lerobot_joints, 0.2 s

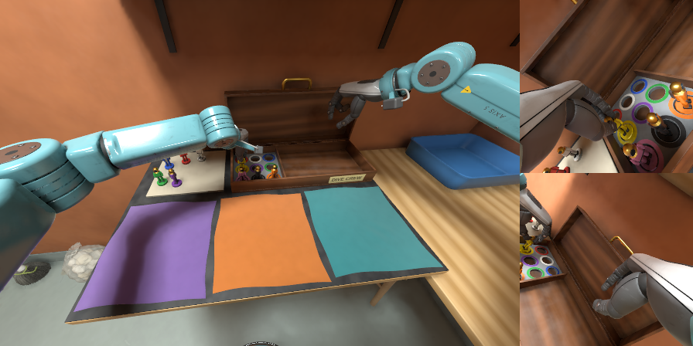R joints 102 56 -74 92 -95 52 -172, 643 -246 199, 26 15 -95, 83 48 30, 11, tips 15 28 124, 16 65 125, 7 44 74. L joints 98 19 -87 88 44 -70 64, 644 32 74, 16 1 -99, -97 18 -16, 7, tips 15 -38 123, 22 -59 126, 4 -60 125. Torso joints 227. Base. Head -3 43. Camera 184 -4 426, 73 -4 -68, -5 -100 0
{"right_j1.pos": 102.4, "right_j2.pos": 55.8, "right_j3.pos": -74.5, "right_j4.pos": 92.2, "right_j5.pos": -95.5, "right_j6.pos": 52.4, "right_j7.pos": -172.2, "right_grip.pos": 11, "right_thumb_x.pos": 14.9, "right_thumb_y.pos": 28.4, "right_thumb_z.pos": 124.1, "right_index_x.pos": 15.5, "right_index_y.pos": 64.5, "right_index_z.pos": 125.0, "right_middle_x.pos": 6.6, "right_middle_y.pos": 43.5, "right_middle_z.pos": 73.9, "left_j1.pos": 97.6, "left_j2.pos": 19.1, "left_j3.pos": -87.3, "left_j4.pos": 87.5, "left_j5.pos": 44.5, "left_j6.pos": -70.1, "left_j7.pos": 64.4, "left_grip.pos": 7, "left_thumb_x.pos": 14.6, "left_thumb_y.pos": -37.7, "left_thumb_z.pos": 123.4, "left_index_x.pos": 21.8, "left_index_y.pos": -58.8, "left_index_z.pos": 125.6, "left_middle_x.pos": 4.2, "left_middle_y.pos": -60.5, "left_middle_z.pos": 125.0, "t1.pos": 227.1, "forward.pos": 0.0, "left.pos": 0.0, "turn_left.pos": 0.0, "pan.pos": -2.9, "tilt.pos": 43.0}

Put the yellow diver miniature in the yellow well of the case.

{"right_j1.pos": 102.4, "right_j2.pos": 55.8, "right_j3.pos": -74.4, "right_j4.pos": 92.2, "right_j5.pos": -95.4, "right_j6.pos": 52.4, "right_j7.pos": -172.2, "right_grip.pos": 11, "right_thumb_x.pos": 14.9, "right_thumb_y.pos": 28.5, "right_thumb_z.pos": 124.1, "right_index_x.pos": 15.2, "right_index_y.pos": 64.1, "right_index_z.pos": 125.0, "right_middle_x.pos": 6.6, "right_middle_y.pos": 43.7, "right_middle_z.pos": 73.2, "left_j1.pos": 97.7, "left_j2.pos": 19.3, "left_j3.pos": -87.2, "left_j4.pos": 88.4, "left_j5.pos": 44.1, "left_j6.pos": -70.6, "left_j7.pos": 64.8, "left_grip.pos": 0, "left_thumb_x.pos": 15.5, "left_thumb_y.pos": -43.1, "left_thumb_z.pos": 121.8, "left_index_x.pos": 20.8, "left_index_y.pos": -51.4, "left_index_z.pos": 123.4, "left_middle_x.pos": 4.8, "left_middle_y.pos": -55.7, "left_middle_z.pos": 123.0, "t1.pos": 226.9, "forward.pos": 0.0, "left.pos": 0.0, "turn_left.pos": 0.0, "pan.pos": -2.9, "tilt.pos": 42.8}
